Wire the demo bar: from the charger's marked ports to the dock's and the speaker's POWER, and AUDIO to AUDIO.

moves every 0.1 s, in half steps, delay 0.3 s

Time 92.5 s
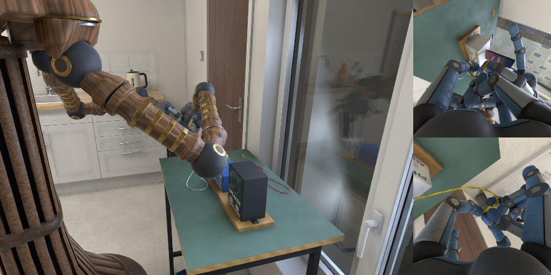C520 R480597564469576557459435564001t500490662i617500677m500510662r384500677e505578426 L473595561579554470554464576000t500467618i522500678m500505655r478500679e320582606

Lt500499504m500509493
hold
Lt500499505i492500500r508500500
hold
Li492500500r508500500
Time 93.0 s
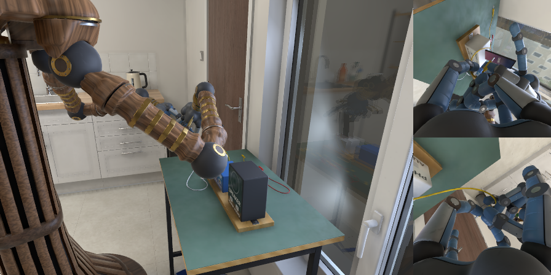C520 R480597564469576557459435564001t500490663i617500677m500510662r384500677e505578426 L474596560579554470554464576000t500467617i522500678m500506655r478500679e321583606

Lt500499503i492500499r508500499
Lt500499502i492500498r508500498
Lr506500498
Lt500499503i494500498
Lt500499504i491501497r505500498
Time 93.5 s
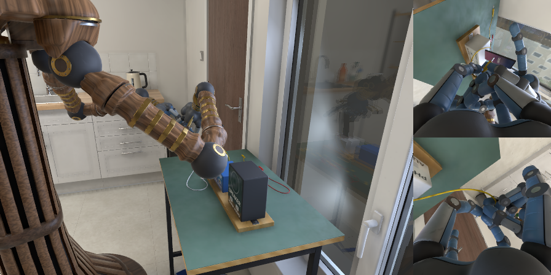C520 R480597564469576557459435564001t500490662i617500677m500510662r384500677e505578426 L474596560579554470554464576000t500467617i512500679m500505655r488500679e321583606

Li488501495r507500497
Lt500499505i487501493r510500495
Li487501492r512500493
Li489501493r513499492
Lt500499503i490501494
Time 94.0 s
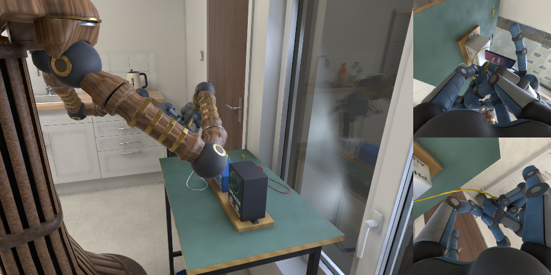C520 R480597564469576557459435564001t500490662i617500677m500510662r384500677e505578426 L474596560579554470554464576000t500467617i509500679m500506655r490500679e321583606

hold
hold
hold
Li508500501r492500501
Lt500499504
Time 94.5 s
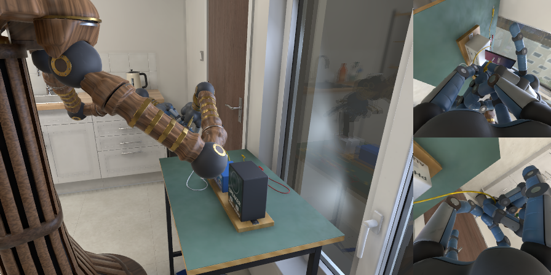C520 R480597564469576557459435564001t500490662i617500677m500510662r384500677e505578426 L474596560579554470554464576000t500467617i509500679m500506655r491500678e321583606

Lt500499505i508500501
Li508500501r492500501
Li505500500r495500500
Lt500499502i502500499
Lr499500500
hold
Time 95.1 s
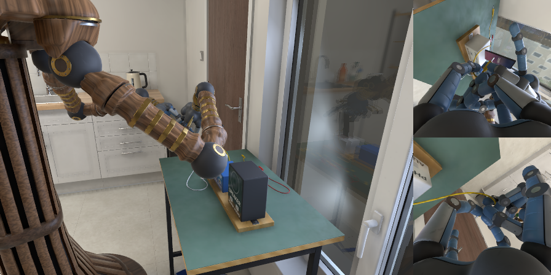C520 R480597564469576557459435564001t500490662i617500677m500510662r384500677e505578426 L474596560579554470554464576000t500467618i519500680m500505655r482500679e321583606

Lt500499503
Lt500499504m500510492
hold
Lt500499505
hold
L500498500
L502496501t500499502
Rt500507495i499500500m501492495
L501498498
L501498498t500499503
hold
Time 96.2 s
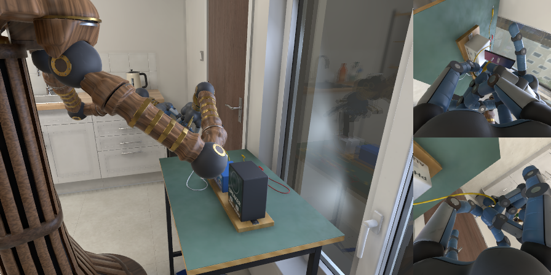C520 R480597564469576557459435564001t500490663i617500677m500510662r384500677e505578426 L475595560579554470554464576000t500467617i520500679m500506655r480500679e321583606

Lt500498504
Lt500498505
Li492500499r508500499
hold
Lt500499502i492500499r508500499
Li493500499r508500499
Li492500499m499510492r506500499
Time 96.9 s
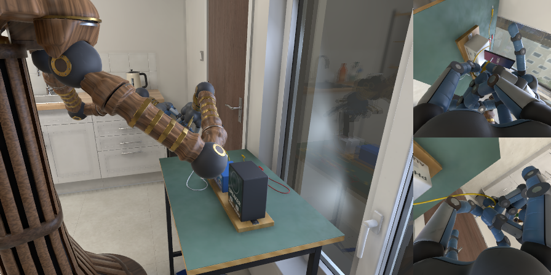C520 R480597564469576557459435564001t500490663i616500677m500510662r384500677e505578426 L475595560579554470554464576000t500467618i517500679m501505655r483500679e321583606

Lt500499503
Lt500499504i491501497r504500498
Li488502494r506500497
Li485502491r508500495
Lt500499505i487502492r511500494
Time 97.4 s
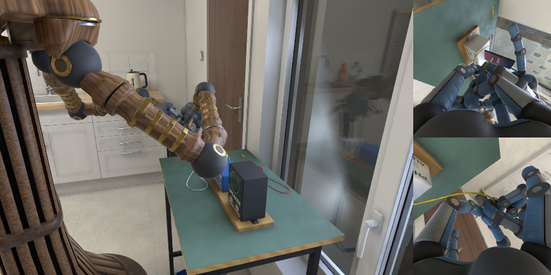C520 R480597564469576557459435564001t500490663i616500677m500510663r384500677e505578426 L475595561579554470554464576000t500467617i511499680m500506655r490500679e321583606

Li488503492r513500492
Lt500499502i489503493r514501491
hold
hold
Rt500506495i499500500m500493495
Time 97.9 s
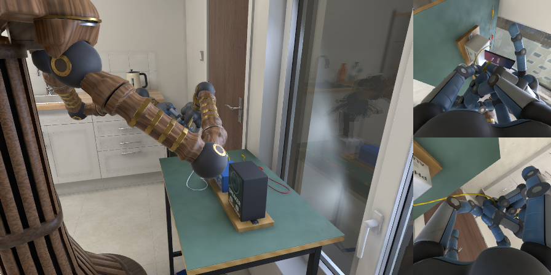C520 R480597564469576557459435564001t500490663i616500677m500510663r384500677e505578426 L475595561579554470554464576000t500467618i510500679m500506655r491500678e321583606

Rt500502498i499500500m500497498
Rt500499500i501500500m500501500
Ri501500500
Rt500498500m500502500
Rt500497500m500503500
Rt500495500i502500499m500505500r498500499
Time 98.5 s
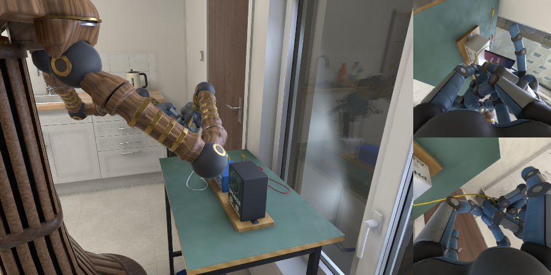C520 R480597564469576557459435564002t500489663i616500677m500511663r384500677e505578426 L475595560579554470554464576000t500467617i511500679m500506654r491501678e322583606

Rt500490500i515500492m500511500r485500492
Rt500492500i519500489r483500491
Ri518500489m500506500r483500490
Ri515500489r485500489
Ri511500491r487500490
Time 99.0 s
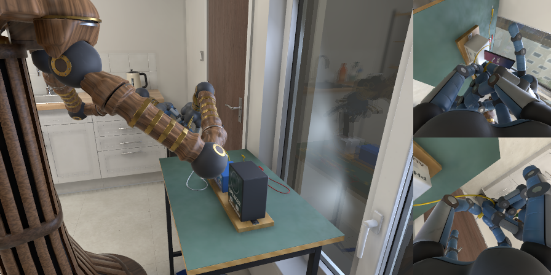C520 R480597564469576557459435564014t500483663i620500675m500517662r380500675e505578426 L475595560579554470554464576000t500468617i511501679m500506654r491502678e322583606

hold
R499498498i504500496r495500496
R499498496
R502492492
R503486489
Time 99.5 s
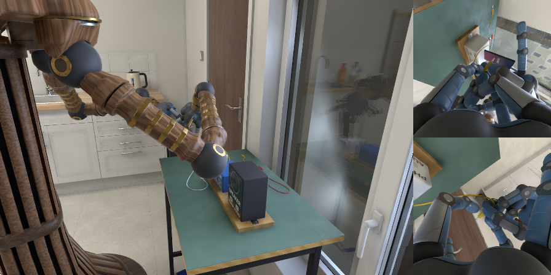C520 R480597564469576557459435564025t500478663i644500659m500523662r356500659e505578426 L475595560579554470554464576000t500467617i511502679m500506654r491502678e322583606

R508480481
R512474474
R522464456497502497500 L491498495
R530458436492504491500e519466458 L481498492
R538460416485508481500e530446451 L465500506510502501500
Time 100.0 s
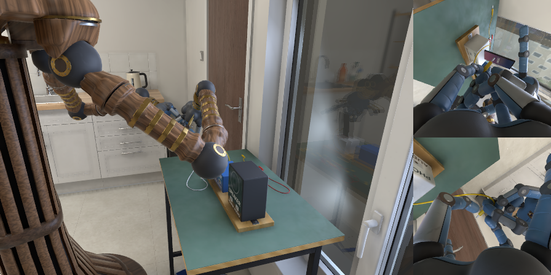C520 R481595561469576557459436565025t500478663i645500657m500523662r355500658e506577424 L475595560579554470554464576000t500468617i511502679m500506654r491502678e322583606

R546468403476514470500e537430453 L451504523523508501500
R548484398471520466500e533432454 L462520536538512507500
R550498398472522468500e523442453 L486536538552516516500e538446553
R551510403477536485500 L515550511558518522500e594484535
R549520408487552502500 L535552475559518526500e632534498
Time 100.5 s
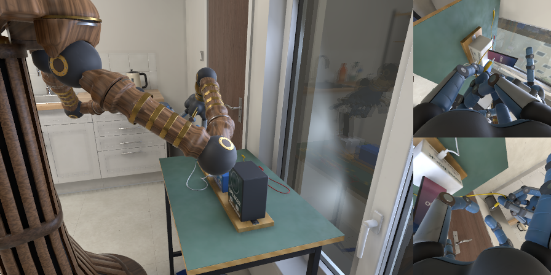C520 R492585543484585550456448573025t500478663i646500657m500523662r355500658e511566412 L468596562578556473556458572000t500468617i511502679m500506654r491502678e315579607

R542524419494554513500 L535546454551516526500e644548479
R533524433499546516500 L530536449541510525500e641522489
R528524444503538518500 L526532449534508525500e642494499
R529530446504540520500 L528534442529502521500e642492487
R531538440505544525500 L534544429519496518500e636506464
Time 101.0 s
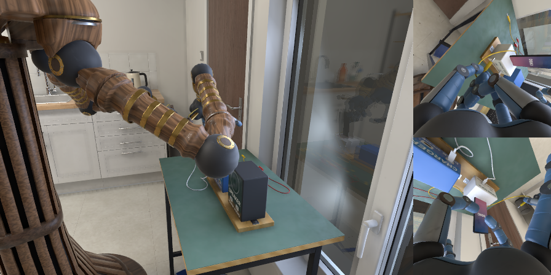C520 R506589517507593537483465592025t500478663i646500657m500523662r355500658e509563396 L471609563562578494575444536000t500468617i511502679m500506654r491502678e337579613

R531546438504548526500 L538546424512494514500e620516451
R533560441504552526500 L536542429506496508500
R528570450504548522500 L528534444
R516568467502532513500 L519524464
R507558483498516506500 L512514483
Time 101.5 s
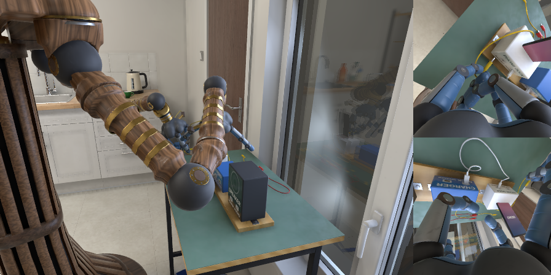C520 R515598501503592539529462588025t500478663i646500657m500523662r355500658e493576381 L480620547545588512585453524000t500468617i511502679m500506654r491502678e372580607

R502544494 L506506494
R499528498
R498516499
R500514500501500498500t500497503
Rt500495505
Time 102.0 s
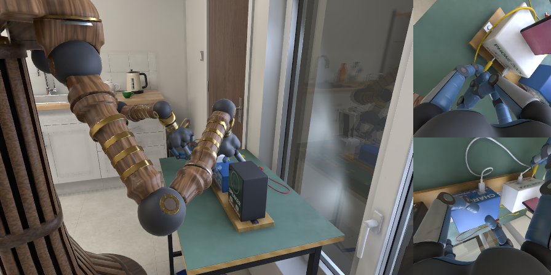C520 R520615493501592540555466576025t500478663i646500657m500523662r355500658e477588377 L486627538544589513586454524000t500467617i511502679m500506654r491502678e381582601

Rt500493507
Rt500492508
Rt500491509
Rt500490510
Rt500489510
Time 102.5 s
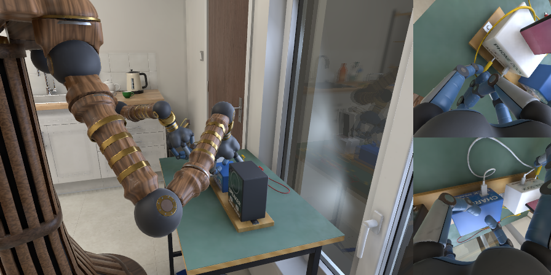C520 R519617493502592539555466576020t500483658i646500657m500523662r355500658e476588377 L486627538544589513585454524000t500468617i511502679m500506654r491502678e381582601

Rt500488511 L499498502
Rt500487511 L499498504
Rt500486512
Rt500485512
Rt500484512
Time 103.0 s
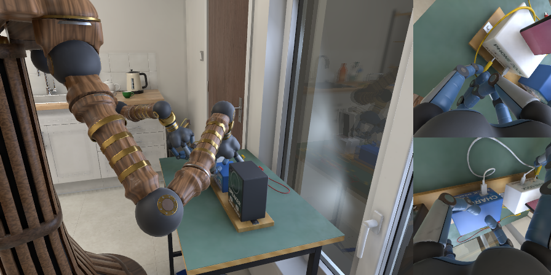C520 R519617493502592539555467576021t500482659i646500657m500523662r355500658e477588377 L486626538544589512585454524000t500467617i511502679m500507654r491502678e382582601

Rt500484512
Rt500483513 L500500500
Rt500482513 L501500502
Rt500481513 L503500505499500502500
Rt500481513 L505500506
Rt500480513 L505500504499500502500
Rt500479514 L503500503499500502500
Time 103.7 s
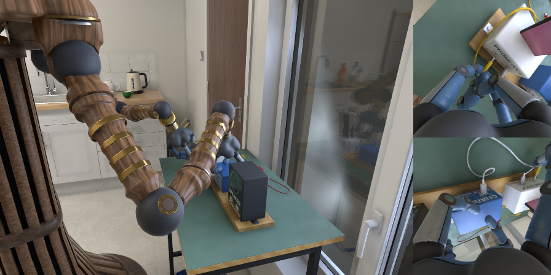C520 R520616493502592539555467576022t500481661i646500657m500523662r355500658e477588377 L486627539544589512585454524000t500468617i511502679m500506654r491502678e381582601

L503500503
Rt500478514 L503500503
Rt500478514 L504500501
Rt500477514 L504498501
L504498501
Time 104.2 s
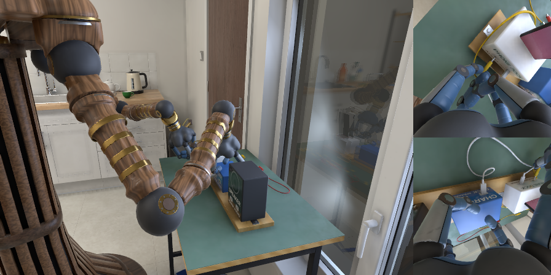C520 R520616493502592539555467576023t500480661i646500657m500523662r355500658e477588377 L488627540543590512586456524000t500468617i511502679m500506654r491502678e383581601

Rt500476514 L504498501
L506498502
L505498504
Rt500476514
Rt500475514
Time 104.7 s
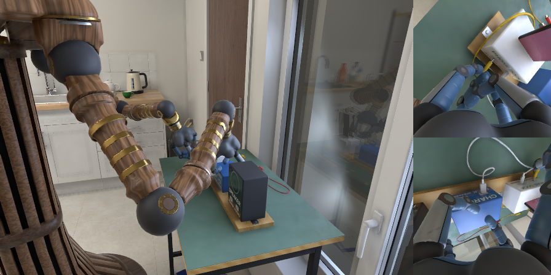C520 R520616493502592539555467576023t500480661i646500657m500523662r355500658e478588377 L489627540543590512586456524000t500467617i511501679m500507654r491501678e383581601

hold
hold
Rt500475514 L506498502
L510498503
Rt500474514 L511498504
L511498504
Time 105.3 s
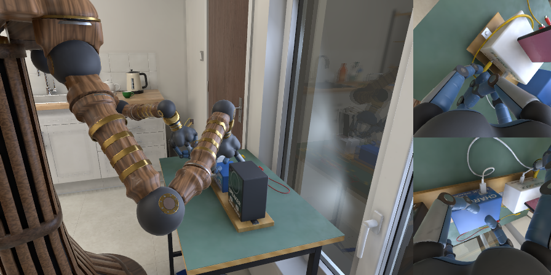C520 R520616493502592539555467576024t500479662i646500657m500523662r355500658e478588377 L489627540543590512586456524000t500468617i511500679m500506654r491500678e384581601

L511498504
L513498504
Rt500474514 L515498505
L517498505
L519498508i496505497r501505500
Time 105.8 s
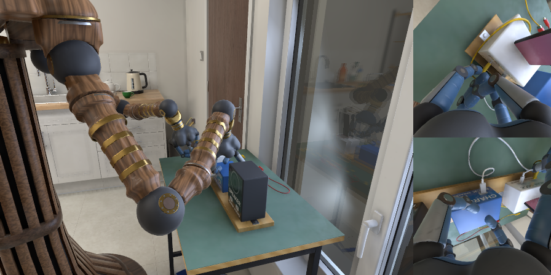C520 R520616493502592539555466576024t500479662i646500657m500523662r355500658e478587377 L491626541542590512587456524000t500468617i511498679m500507654r492497677e385580601

L519498508i493509495r502510500
Rt500473514 Li490512494r503512500
Lt500498504i487512492r506512498
L502500501t500498505i485512492m500509493r510512495
L496502499r513507492
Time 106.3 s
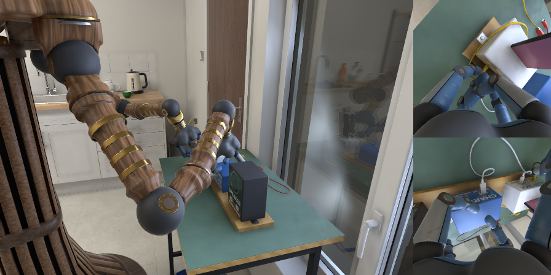C520 R520616493502592539555466576025t500479662i646500657m500523662r355500658e478587377 L494626541542590512587456524000t500468617i511496679m500507654r489497679e387579601

L492502498
L490502497
hold
hold
L499498498
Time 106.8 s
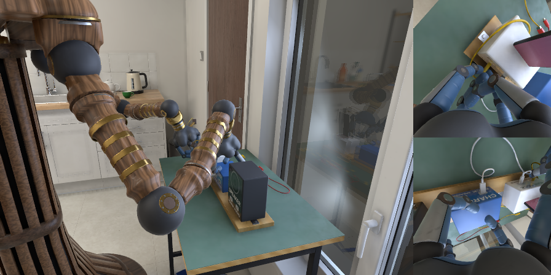C520 R520616493502592539555467576025t500478662i646500657m500523662r355500658e478587377 L492627541543590512586456524000t500467617i510502679m500506654r488509680e386580601

hold
L499498498500500500500t500499504i508500501r492500501
hold
Lt500499505i508500501
Rt500474514 L498500499i508499501r492498501
Li508498500r495494500
Lt500499502i505498499r496492499
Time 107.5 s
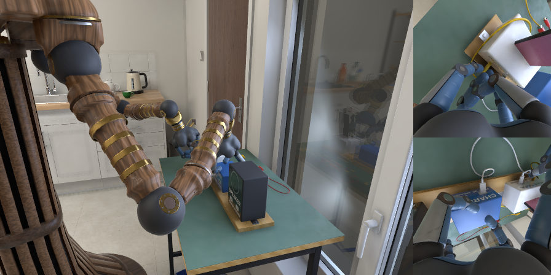C520 R520616493502592539555467576025t500478662i646500657m500523662r355500658e478587377 L492627541543590512586456524000t500467617i514503679m500506654r485510680e385580601

Li502498499
Li500499500r498496500
Lt500499503r498497500
hold
Lt500498505
